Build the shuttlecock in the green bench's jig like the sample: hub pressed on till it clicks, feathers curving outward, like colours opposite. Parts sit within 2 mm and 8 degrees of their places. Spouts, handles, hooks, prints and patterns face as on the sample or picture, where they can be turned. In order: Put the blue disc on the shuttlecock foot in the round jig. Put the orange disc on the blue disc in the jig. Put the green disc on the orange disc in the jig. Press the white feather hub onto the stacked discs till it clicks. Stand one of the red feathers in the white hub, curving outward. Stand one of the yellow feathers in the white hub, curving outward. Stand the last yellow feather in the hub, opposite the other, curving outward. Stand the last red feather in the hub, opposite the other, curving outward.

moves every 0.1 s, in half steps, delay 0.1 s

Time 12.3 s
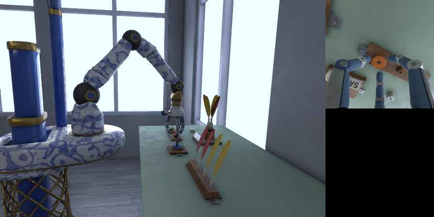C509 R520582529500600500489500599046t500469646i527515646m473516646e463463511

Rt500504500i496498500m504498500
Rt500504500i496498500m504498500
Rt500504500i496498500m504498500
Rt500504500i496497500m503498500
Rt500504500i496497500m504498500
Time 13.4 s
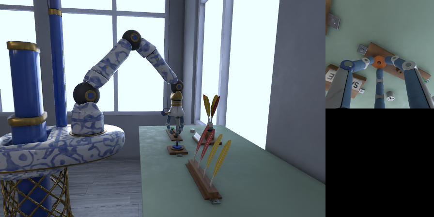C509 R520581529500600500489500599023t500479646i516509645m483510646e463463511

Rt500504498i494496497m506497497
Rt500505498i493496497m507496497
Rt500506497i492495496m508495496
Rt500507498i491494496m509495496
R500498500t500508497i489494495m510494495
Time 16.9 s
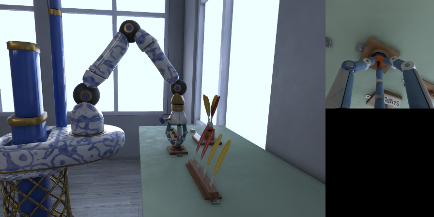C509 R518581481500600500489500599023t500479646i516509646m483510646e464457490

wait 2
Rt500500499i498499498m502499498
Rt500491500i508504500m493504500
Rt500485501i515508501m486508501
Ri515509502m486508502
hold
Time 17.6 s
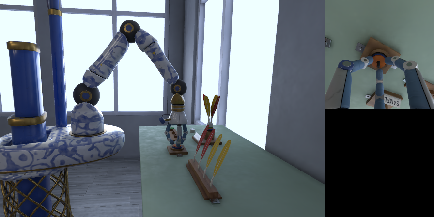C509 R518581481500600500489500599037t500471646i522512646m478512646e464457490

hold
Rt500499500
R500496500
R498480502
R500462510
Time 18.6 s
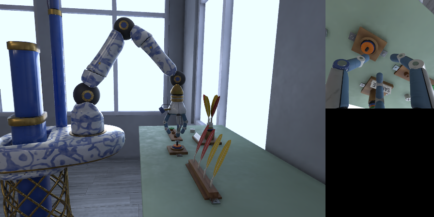C509 R518570497500600500489500599056t500464647i531518647m469518647e456453497

R498496610e495510541
R495500608e499512543
R495502608e501514544
R497502608e502518546
R497504608e502524546
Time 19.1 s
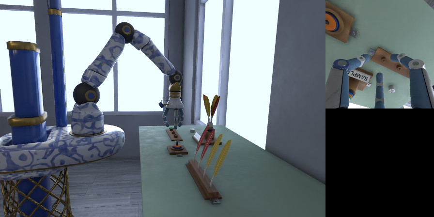C509 R517570525500600500489500599056t500464647i531518647m469518647e456456507

R495504608e504526546
R495504608e504528548
R497508604e506532550
R497514594502500500500e508534547
R499520567e508530535
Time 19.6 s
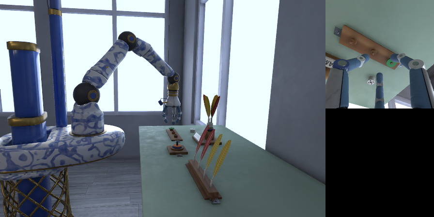C509 R516571554500600500489500599056t500464647i531518647m469518647e457464520

R498524537
R500516514
hold
hold
R500500498
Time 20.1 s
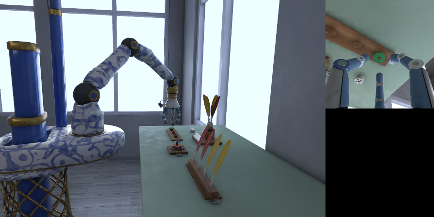C509 R515576564500600500489500599056t500464647i531518647m469518647e458469526

R500502500t500503500i497498500m503499500
R500512500t500505500i495497500m505498500
R500522500t500505500
R500526500t500505500i495497500m505497500
R500524498t500505500i495497500m504497500
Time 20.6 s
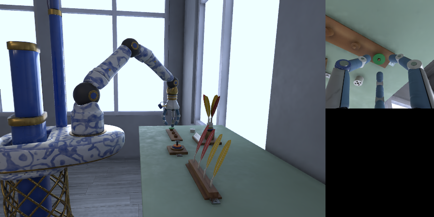C509 R515579564500600500489500599046t500469647i527516647m473516647e459471527

R500514498t500505500i495497500m504497500
Rt500505500i495497500m505497500
Rt500505500i495497500m505498500
Rt500505500i495497500m505498500
Rt500505500i495497500m505497500
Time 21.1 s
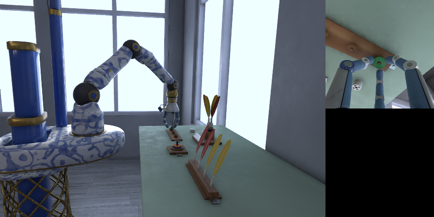C509 R515582564500600500489500599032t500476647i521512647m479512647e460471527

Rt500501500i495497500m505497500
Rt500502499i497498498m503498499
Rt500507497i492495496m507496496
hold
Rt500507498i493496497m507496497
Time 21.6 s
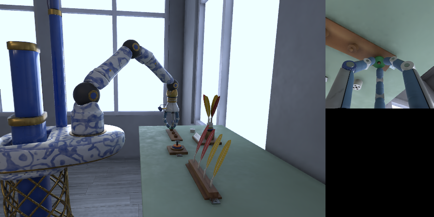C509 R515581564500600500489500599020t500481646i515508646m484509646e460471527

Rt500505498i493496497m507496497
Rt500506498i491495496m508495496
Rt500507497i490495495m510494495
Ri489494495m511494495
Rt500508496i488494494m512493494
Rt500509496i487493493
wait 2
R500482498
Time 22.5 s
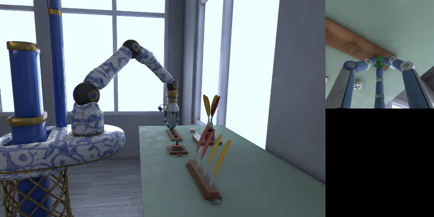C509 R515581564500600500489500599020t500482646i515508646m484509646e460471527

R501462494
R501456467t500508497i489494495m511494495
R502462439t500506498i491496496m508495496
R502474415
R504486398
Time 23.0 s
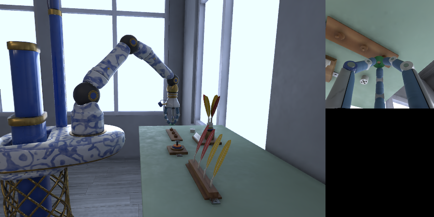C509 R516573557500600501489499599020t500482646i515508646m484509646e457465521

R502492390t500506497i491495495m509495495
R502494388t500508496i489494494m511494494e495474454
R502494390t500506497i491495495m509495495e495478458
R505496392e499482456
R504496390t500508497i489495495m511494495e500484453
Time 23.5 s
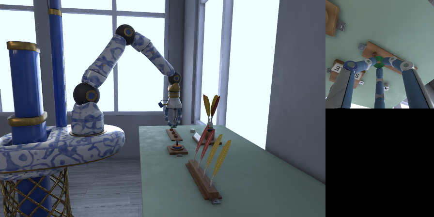C509 R517570525500600501489499599020t500482646i515508646m484509646e456455505

R504496390t500506498i491496496m508496496e501486455
R502496390e503490459
R502498390t500506497e504492461
R503502394500500500500e508498462
R505506404
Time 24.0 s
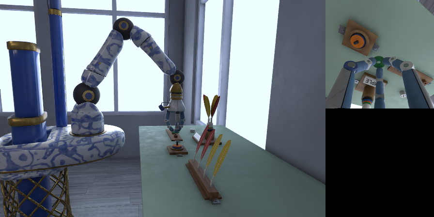C509 R518570497500600501489499599020t500482646i515508646m484509646e456453495

R503516433
R500522464
R500516486
hold
R500500500
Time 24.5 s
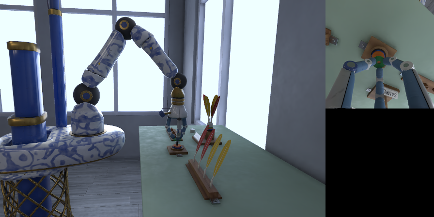C509 R518574481500600501489499599020t500482646i515508646m484509646e460454489

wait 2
R502502500
R502506500
R500510500
R500514500
R500514500
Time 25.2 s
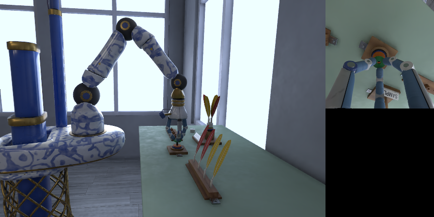C509 R518575481500600501489499599020t500482646i515508646m484509646e461455490

R500512500
R500512500
R500512500
R500510500
R500506500
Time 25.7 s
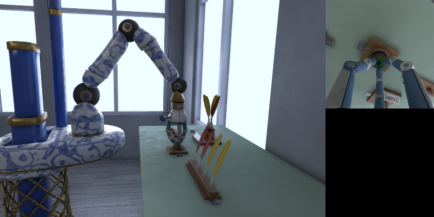C509 R518579481500600501489499599020t500482646i515508646m484509646e463456490

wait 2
R500500500
hold
Ri492496496
Rt500500499i497499498m503498498
Rt500491501i507505500m493504500
Rt500484501i514509501m487508501
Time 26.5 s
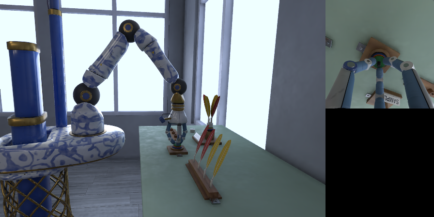C509 R518580481500600501489499599020t500481646i515508646m484509646e464457490

Ri515509501m486508501
hold
Rt500497500
hold
R500496500
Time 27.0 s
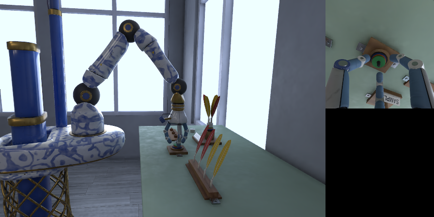C509 R518580481500600501489499599053t500465647i530517647m470517646e464457490

R500482502
R501468508
R508464527
R521468551500502500500
R528480574
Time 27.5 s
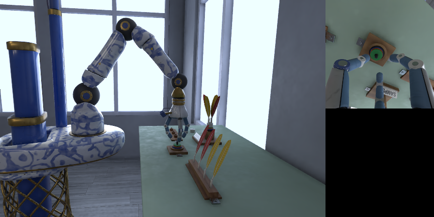C509 R520573485500600501489499599054t500465647i530518647m470517646e460455490

R533492590500502502500
R534498596
R534500598500502500500
R536500595500504498500e518528550
R536502595e519532552
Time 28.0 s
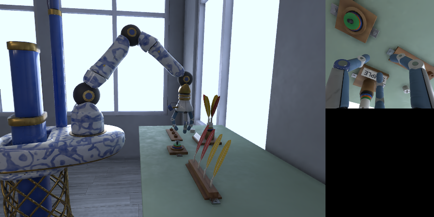C509 R530571513499600500492500600054t500465647i530518647m470517646e464461504

R534502596502502500500
R534502596502502500500
R536502595
R536504595500502500500
R534504598
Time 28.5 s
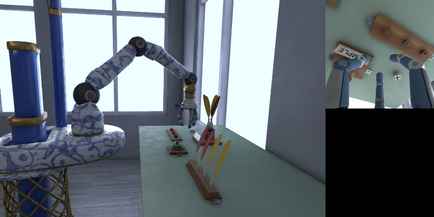C509 R538572537499600500493500600054t500465647i530518647m470517646e469470514

R534506596502502498500
R533508590502504498500
R531512580
R524520557
R513524530
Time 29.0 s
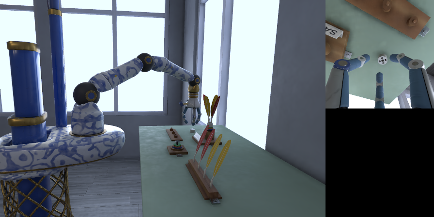C509 R547575563499600500495500600054t500465647i530518647m470517646e478491526

R504514512
R501504504
hold
hold
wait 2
R500512500t500506500i496497500m504498500
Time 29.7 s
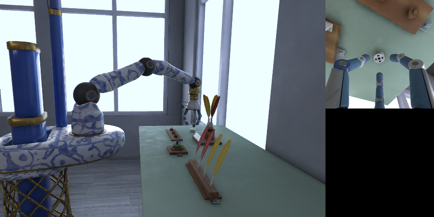C509 R548577564499600500495500600054t500465647i530518647m470517646e479493527

R502524500
R502528500t500506500i496497500m504498500
R500524500t500506500i495498500m504498500
R500514500t500505500i495498500m504498500
R500504500t500505500i495498500m504498500
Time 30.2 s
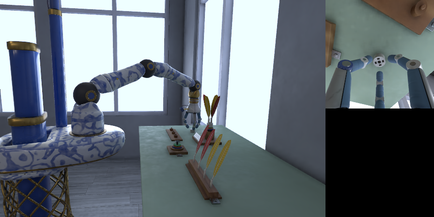C509 R548583564499600500495500600040t500474647i525514647m475514646e480496527

Rt500505500i496497500m504498500
Rt500505500i496497500m504498500
Rt500505500i496497500m504498500
Rt500505500i495497500m504498500
Rt500506500i495497500m504498500
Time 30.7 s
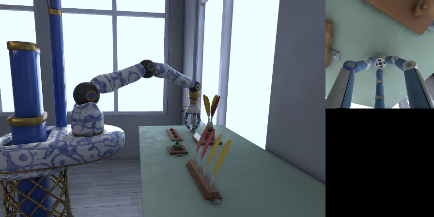C509 R548584564500600500495500600027t500481647i519511647m480512646e480496527

Rt500500499i499500500m504497500
Rt500505497i493496496m506496497
Rt500506496i492495495m507496496
Ri492495496m507496496
Rt500505499i493496497m506497497
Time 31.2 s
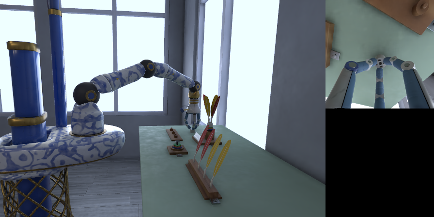C509 R548583564500600500495500600018t500486645i516508646m484509646e480496527

Ri492496497m507496497
Rt500506498i491495496m508496496
Rt500507497i490494495m510495496
Rt500508496i489494494m511494495
Ri487493494m512494494
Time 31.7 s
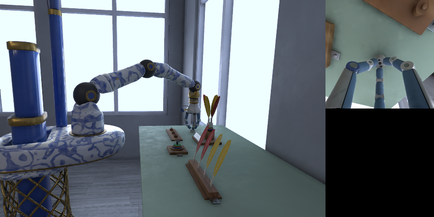C509 R548583564500600500495500600017t500486646i515509646m484509646e480496527

Rt500509495i486492493m513493493
R500498500
R500482500t500511495i484491492m515492492
R494464501500502500500t500509496i487493493m512493494
R474456500500506500500t500507497i489494494m510495495
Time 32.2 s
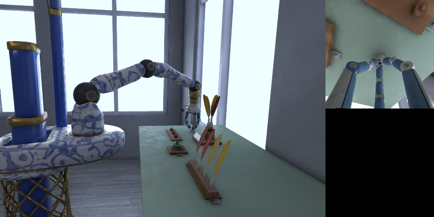C509 R548582564499600500495500600017t500486645i515509646m484509646e480495527

R449456498500510500500e454434505
R423464499500514500500t500508496m511495494e436420506
R404476497500518500500t500509496i487493493m512494494e428420504
R396482497500520502500t500510495i485492492m514493493
R394484497498522502500t500511494i485491491m515492492
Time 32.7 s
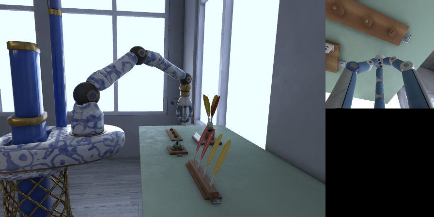C509 R532572564500600501506499600017t500486646i515509646m484509646e466477528

R394484497498522502500
R394484499498520502500
R394486499498520502500
R396486499498520502500
R400486498498520502500
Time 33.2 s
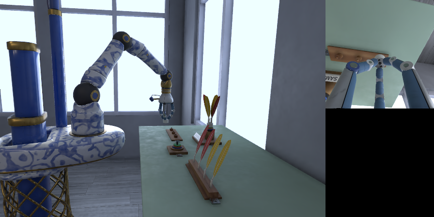C509 R500567563500600501528499596017t500486646i515509646m484509646e443458522

R406488497498520502500
R429490500500514500500e455478485
R453494500500508500500
R478498500498504502500t500509496i487493493m512494494
R494498499498502502500t500507497i489494494m510495495
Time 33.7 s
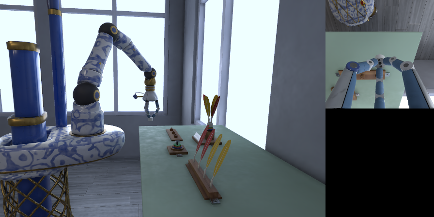C509 R481565563500600501541499591017t500486646i515509646m484509646e432453518

hold
R500500500
hold
B500494497
B501484491
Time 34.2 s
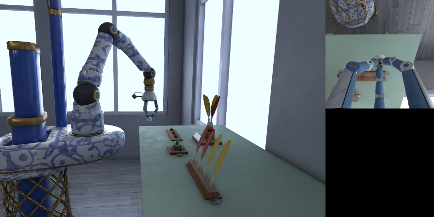C509 R481565563500600500541500591017t500486646i515509646m484509646e433453518

B501472485
B501462480
B501454476
B501447472
B501443470
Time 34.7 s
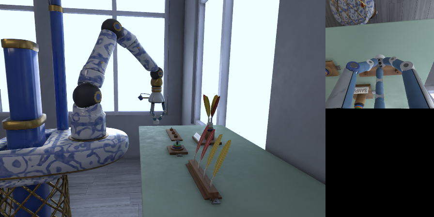C509 R496565535500600500549500587017t500486646i515509646m484509646e444453495

B501441469
B501442469
B501444470
B501449473
B501457477
